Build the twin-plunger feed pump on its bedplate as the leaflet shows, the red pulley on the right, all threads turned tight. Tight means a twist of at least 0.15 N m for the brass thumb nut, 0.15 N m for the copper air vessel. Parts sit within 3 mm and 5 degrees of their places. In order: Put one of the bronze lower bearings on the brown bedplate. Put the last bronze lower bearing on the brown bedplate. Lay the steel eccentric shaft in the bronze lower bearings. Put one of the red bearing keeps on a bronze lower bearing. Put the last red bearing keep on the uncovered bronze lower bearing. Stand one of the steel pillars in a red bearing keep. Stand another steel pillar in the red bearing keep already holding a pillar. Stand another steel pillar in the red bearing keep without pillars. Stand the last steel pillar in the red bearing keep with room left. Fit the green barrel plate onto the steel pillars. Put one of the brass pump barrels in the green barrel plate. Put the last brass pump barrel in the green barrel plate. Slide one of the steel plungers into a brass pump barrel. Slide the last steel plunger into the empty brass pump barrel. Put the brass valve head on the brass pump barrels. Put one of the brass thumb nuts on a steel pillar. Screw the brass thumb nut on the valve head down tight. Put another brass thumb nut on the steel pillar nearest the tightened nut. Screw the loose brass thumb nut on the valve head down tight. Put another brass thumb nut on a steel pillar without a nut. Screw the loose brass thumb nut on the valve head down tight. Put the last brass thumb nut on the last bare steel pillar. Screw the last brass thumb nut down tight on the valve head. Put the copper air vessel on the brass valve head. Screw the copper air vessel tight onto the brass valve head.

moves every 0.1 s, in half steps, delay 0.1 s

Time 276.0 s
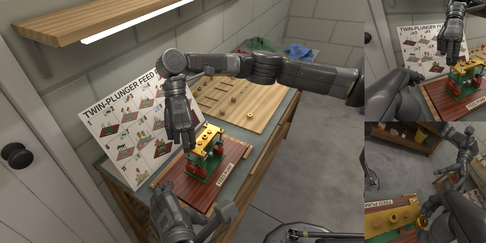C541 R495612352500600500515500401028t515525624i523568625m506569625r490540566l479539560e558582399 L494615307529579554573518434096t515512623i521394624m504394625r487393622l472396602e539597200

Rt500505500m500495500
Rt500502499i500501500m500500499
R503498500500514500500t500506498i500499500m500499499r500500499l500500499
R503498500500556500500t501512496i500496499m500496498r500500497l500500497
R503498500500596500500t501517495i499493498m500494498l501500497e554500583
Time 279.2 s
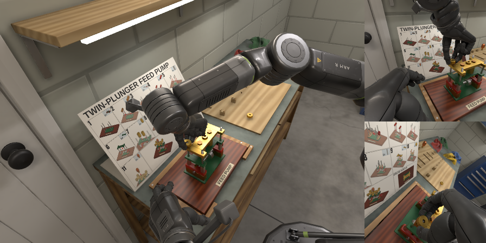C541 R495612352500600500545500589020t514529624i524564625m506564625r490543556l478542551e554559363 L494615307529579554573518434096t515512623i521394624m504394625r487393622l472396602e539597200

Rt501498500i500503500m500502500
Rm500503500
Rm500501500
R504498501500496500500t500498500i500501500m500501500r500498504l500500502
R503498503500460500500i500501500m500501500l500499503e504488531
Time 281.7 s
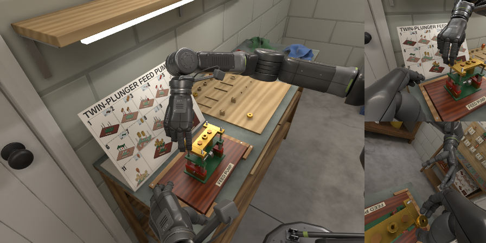C541 R495612352500600500498500400027t515525624i524568625m506568625r490540566l478539559e563583406 L494615307529579554573518434096t515512623i521394624m504394625r487393622l472396602e539597200

hold
hold
R504498504500500500500
hold
Rt500502500i500499500m500499500
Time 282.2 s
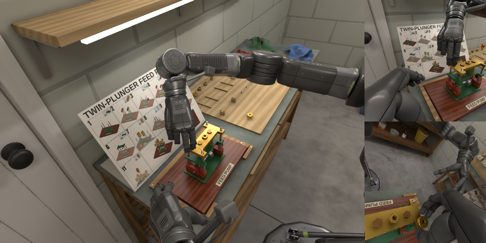C541 R495612352500600500516500401027t515525624i524568625m506568625r490540566l478539559e558582399 L494615307529579554573518434096t515512623i521394624m504394625r487393622l472396602e539597200

Rt500505500i500496500m500496500
hold
Rt500504500i500496500m500496500
R501498501500506500500t501503499i500501500m500501500l501500500
R501498501501542501500t501509497i499498499m500498499r500500498l501500499
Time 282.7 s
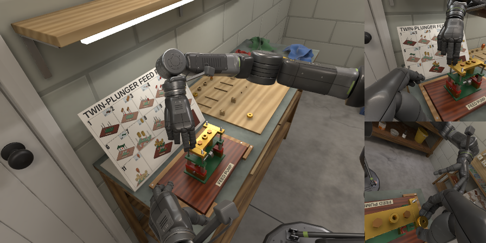C541 R495612352500600500515500401020t515529625i524564625m506564625r490540566l478539559e559582399 L494615307529579554573518434096t515512623i521394624m504394625r487393622l472396602e539597200

R501498501501586501500t502515496i499496499m500495498r500500497l501500497e550502579
R504498501500612500500t501516495i499494498
R504496498497614500500t502515495i499493498m499494498r500500497l501500497
R503496497497608500500t502515496i499492498m499493498r500500497
R503496497499604501500t503515496l500500498e534456531
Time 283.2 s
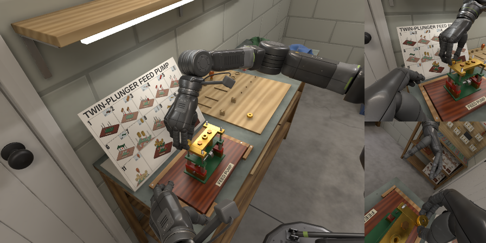C541 R495612352501600501439501421017t514532624i523564625m506563624r491540561l479539555e570579416 L494615307529579554573518434096t515512623i521394624m504394625r487393622l472396602e539597200

R501496499499602501500r500500497l500500498
R501498499500604503500l500500498
R500498497500606500500t503513496i499494498m500495498r500501497l500501498
R499498499500612500500t503512496i499495498
R499498499500620500500t503512497i499495499r499501498l500501499
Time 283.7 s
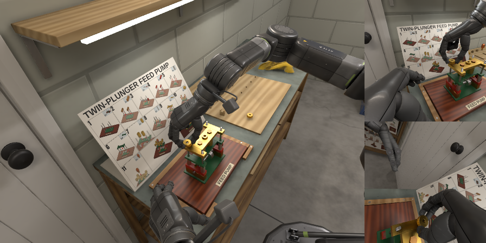C541 R495612352501600499400501496017t514531624i523563625m506563625r491541558l479540552e571568414 L494615307529579554573518434096t515512623i521394624m504394625r487393622l472396602e539597200

R499498499503624500500r499501499l500501499
R499496499503628500500t504514496i499494499
R499498501503628500500i499495498r500502499l500501499e445482395
R499498501501628499500t504513496m500496498e450480386
R500498503501628499500t503512497i500496499m500497499e462462376 Le499504501
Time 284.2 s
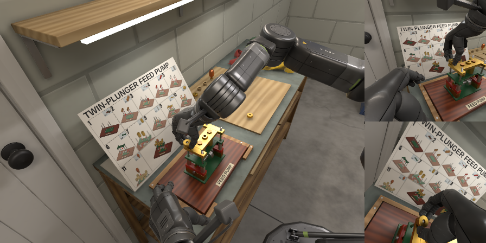C541 R495612352500600499445501584017t514531624i523563625m506563624r490543556l478541551e559563393 L494615307529579554573518434096t515512623i521394624m504394625r487393622l472396602e539597200

R500498503501628499500e468472375
R500496503503620500500t504515496i499495499m500495499
R502500504501610499500t504514496m500495498e477506392
R503500506501594499500t504512497e489496394 Le500498500
R502496504500560500500t503511497i500496499m500496499
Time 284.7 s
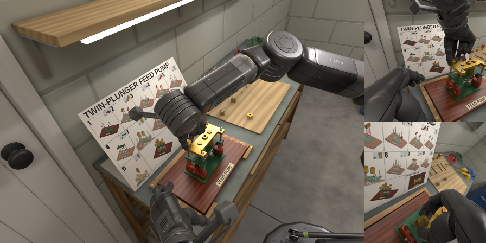C541 R495612352500600500535500594017t515531624i523563625m506563624r490543556l478542551e554559367 L494615306529579554573518434096t515512623i521394624m504394625r487393622l472396602e539597200

Rt503511497m500497499
R502496504t503510497
Ri499497499
Rt503509498
Rt501505499i500499500m500499500
Rt500501500i501500500m500501500
Rt500499500i500501500
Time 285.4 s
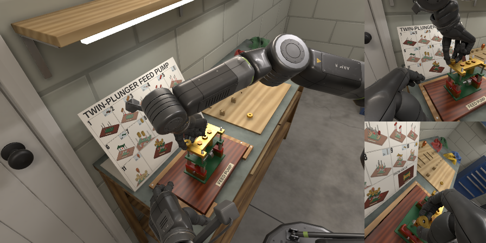C541 R495612352500600500546500589018t514530624i524563625m506563625r490543556l478542551e554559363 L494615307529579554573518434096t515512623i521394624m504394625r487393622l472396602e539597200

Rt501499500i500502500m500502500
Rt501498500i500503500m500502500
Rt501498500i500503500m500503500
Rm500502500
hold
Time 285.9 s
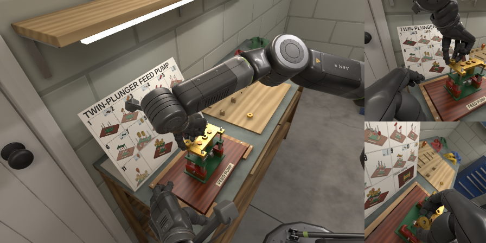C541 R495612352500600500546500589025t514526624i524567625m506567625r490543556l478542551e554559363 L494615307529579554573518434096t515512623i521394624m504394625r487393622l472396602e539597200

Rt500499500i500501500r500498504l500500503
Ri500501500m500501500r500499504l500499503
R504500501500472500500t501499500m501501500r500498507l501498506
R504500501500430500500i500501500l500499503e508486562
R504496501501394501500r500500503l500500503
R501494501499380501500r500500502l500500502
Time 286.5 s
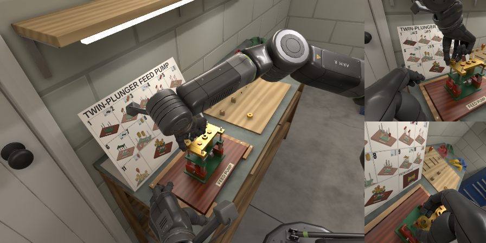C541 R495613352500600500528500596027t515525624i524568625m506568625r490540563l478540556e555557368 L494615306529579554573518434096t515512623i521394624m504394625r487393622l472396602e539597200

R503494500500374500500r500500502
R504498498500374500500
R504498498500374500500r500500501l500500501
R503498500499374501500r500500501
R504498501499374501500
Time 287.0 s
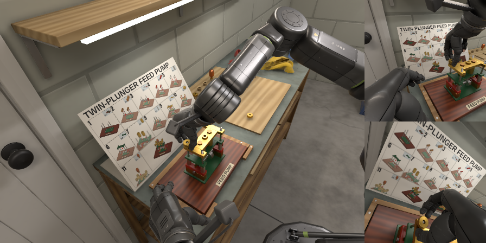C541 R495612352500600500432500574027t515525624i524568625m507568625r490540565l478540558e564552393 L494615307529579554573518434096t515512623i521394624m504394625r487393622l472396602e539597200

R504500501499374501500l501499501e548540598
R503498503500380500500
R503498503500390500500
R503500503499400499500
R500500503497402500500
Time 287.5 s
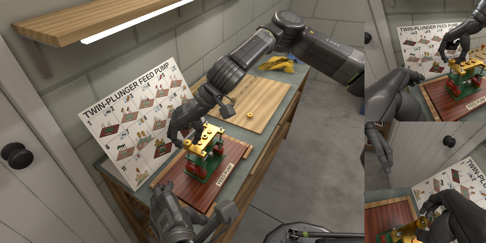C541 R495612352500600501403500474027t515525624i524568625m507568625r490540566l479539560e574564416 L494615307529579554573518434096t515512623i521394624m504394625r487393622l472396602e539597200

R500500503497404500500
R501500501499400499500e468590490
R501500501500394500500e450598465
R503502503500386500500
R503500503500380500500
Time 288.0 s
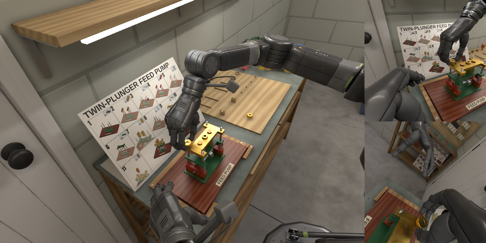C541 R495612352500600500454500411027t515525624i524568625m507568625r490540566l479539560e567583412 L494615307529579554573518434096t515512623i521394624m504394625r487393622l472396602e539597200

R506498500500386500500e437494404
R506498497500424500500
R503496500500468500500
hold
hold
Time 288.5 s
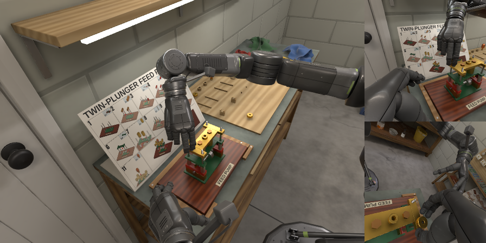C541 R495612352500600499515500401027t515525624i524568625m507568625r490540566l479539560e559582399 L494615306529579554573518434096t515512623i521394624m504394625r487393622l472396602e539597200

hold
R503498500
Rt500504500i500498500m500498500
Rt500505500i500496500m500496500
Rt500505500
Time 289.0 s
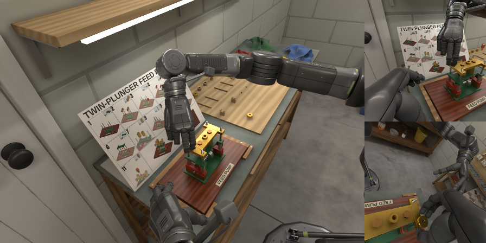C541 R495612352500600500515500401026t515526624i524568625m507568625r490540566l479539560e558582399 L494615307529579554573518434096t515512623i521394624m504394625r487393622l472396602e539597200

Rt499500500i500496501m500496501
R503498500500510500500t500504499i499500500m499500500l500500499
R503498500500550500500t501510497i499498499m500498499r500500497l500500498
R501498501500592500500t501512497m500498498l501500497e549500580
R504496501499614501500t501508498i500499499m500499499r500500497
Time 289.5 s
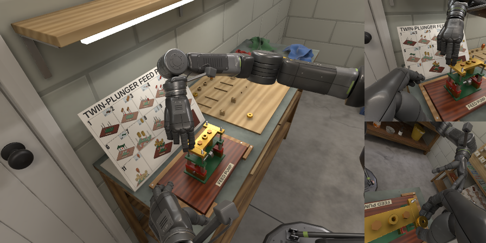C541 R495612352500600501505501400019t515529624i523564625m506564625r490540565l479539559e560582402 L494615306529579554573518434096t515512623i521394624m504394625r487393622l472396602e539597200

R504496498499614501500t502510498i500496499m500497499r500500497l501501497
R503496497499608501500t502511497i500495498m500496498r500500497
R501496496499604501500t503512496i499494498m500494498r500500497l500500498e531454526
R501496496499602501500t503514495i499494498r500500497l500500498
R500496497499604501500l500500498
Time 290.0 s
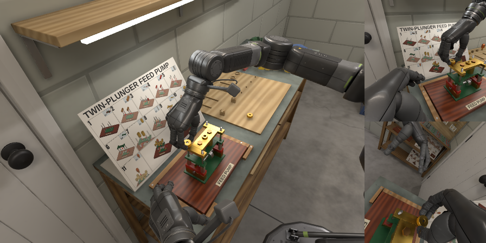C541 R495613352500600501424501435017t514531624i524564624m506564624r490540561l479540555e572577417 L494615307529579554573518434096t515512623i521394624m504394625r487393622l472396602e539597200

R500496497500606500500t504516496i499493499m499494498r500501497l500501498
R500496497500612500500
R499496499500620500500l500501499
R499496499500626500500t504515495i499494498r499501499l500501499
R497496500503630500500t503513496i499495498m500495498
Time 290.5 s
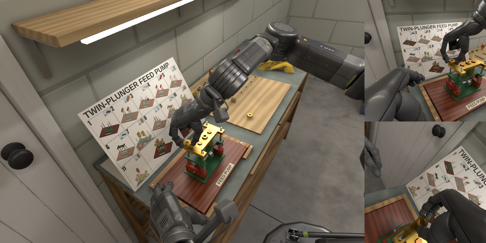C541 R495613352500600499402500519017t514531624i523563625m506563624r491541557l479540552e569566411 L494615307529579554573518434096t515512623i521394624m504394625r487393622l472396602e539597200

R499496501503630500500t503511497i499496499m500496499r499501499l500501499e443484391
R500498500501628499500m501497499r500501499e453474383
R501498501501628499500e465458373 Le500500500
R500496503501628499500i500496499e468478375
R500496503501618499500e470506388
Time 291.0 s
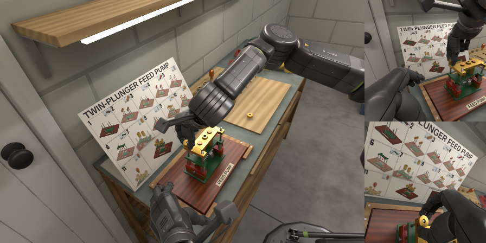C541 R495613352500600499477501597017t514531624i523563625m506563625r490542556l478542551e556559380 L494615307529579554573518434096t515512623i521394624m504394625r487393622l472396602e539597200

R502500504501608499500t504510498r500501500e480506392 Le500500500
R504498504501588499500i499497499e490494399 Le500498500
R504494501500554500500
Ri500499499
Rt504508497m499495498
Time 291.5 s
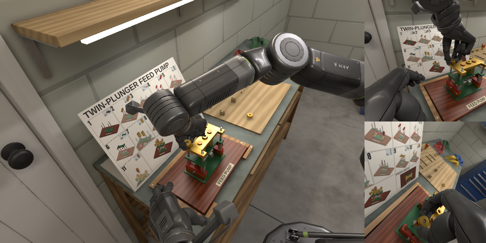C541 R495613352500600500545500589017t514531624i523563625m507565625r490543556l478542551e554559363 L494615306529579554573518434096t515512623i521394624m504394625r487393622l472396602e539597200

hold
Rt504506498i499499500m499497499
R503496503t501503500i500499500m500499500
R503498503t500500501i500501500m501501500
Rt499499500m501502500
R503500503500498500500t500499500i500502500m501502500
R503500503501466499500t500498499i500503500m500503500e502494524
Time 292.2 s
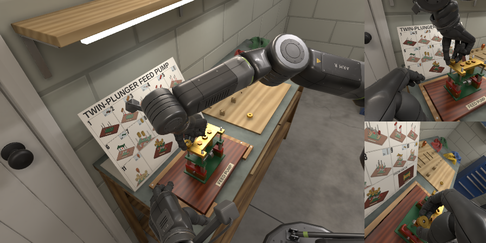C541 R495612352500600500546500589021t514529625i524564624m507565625r490543556l478542551e554559363 L494615307529579554573518434096t515512623i521394624m504394625r487393622l472396602e539597200

R504500501501426499500t500498500i500503500m500503500e508492568
R503496500500396500500i500501500m500501500
R503496500499388501500t500497500r500499501l500499501
R503496500499386501500t501498500r500500503e536466588
R504496498499388501500t501499500i500501501m499500500r500498506l501498505
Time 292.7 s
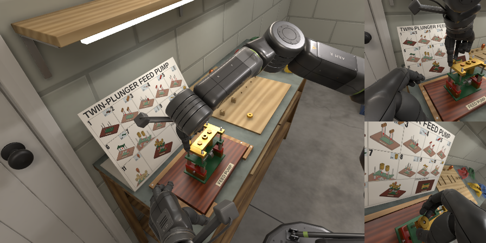C541 R495613352500600500479500598026t514525624i524566625m507568625r490543557l478541551e559554382 L494615307529579554573518434096t515512623i521394624m504394625r487393622l472396602e539597200

R504496498499386501500r500499503l500499503
R503498500500386500500r500497504l501499506
R503498503500386500500i500501500r500498504
R503498503500388500500l501499504e542532590
R504498501499390501500l500500502
